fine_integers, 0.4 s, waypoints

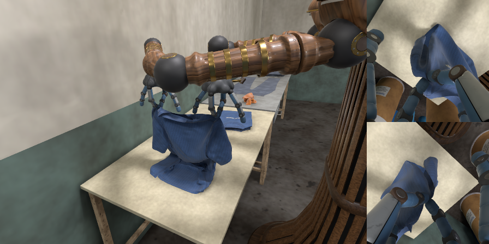R 460 115 1162, 0 0 -100, 16 99 0, 0, tips 0 -10 175, 116 0 177, 0 6 171, -116 0 177. L 769 101 1168, 0 0 -100, -8 -100 0, 0, tips 0 11 174, 116 0 177, 0 -9 173, -116 0 177. Base. Camera 209 926 1492, 42 -82 -39, -90 -44 -6
45997,11544,116204,2538,31286,-4,0,0,-1043,17453,11560,-12,17727,-20,573,17133,-11612,22,17655,76911,10146,116825,-31384,1319,-33,0,0,1097,17433,11616,2,17661,22,-850,17250,-11593,5,17675,0,0,0

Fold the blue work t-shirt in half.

45544,18108,118608,2792,31276,719,0,0,592,16297,11538,-12,17738,19,-1432,15580,-11662,17,17665,76731,16513,119448,-31024,789,-6,0,0,-468,16391,11617,2,17670,3,1451,15537,-11556,6,17691,4,-5,-1
